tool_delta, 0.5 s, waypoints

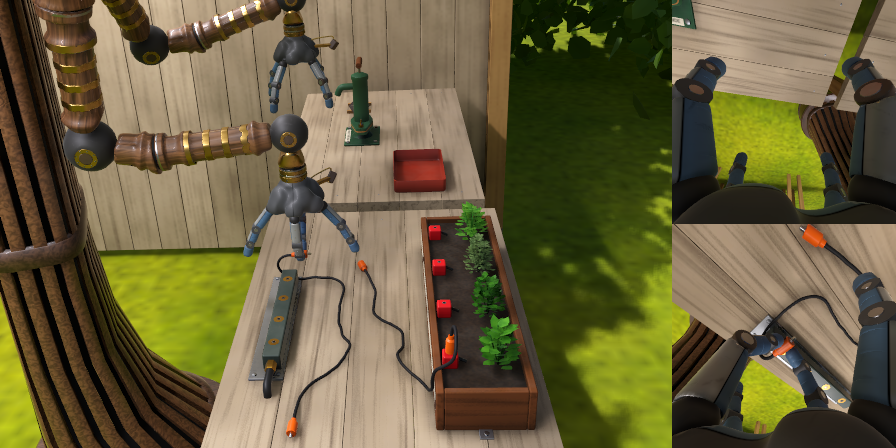R -129 830 1502, 1 100 1, -4 1 -100, 12, tips 0 -15 179, 121 0 174, 0 17 179, -121 0 174. L -145 665 2119, 0 100 0, 78 0 -63, 195, tips 0 110 179, 110 0 179, 0 -110 179, -110 0 179. Base. Camera 1731, -3 46 89, 100 6 0

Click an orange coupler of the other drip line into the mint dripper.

R496519512499499503488t500505497i500500500m500492496r500500500 L500500500 B500500500
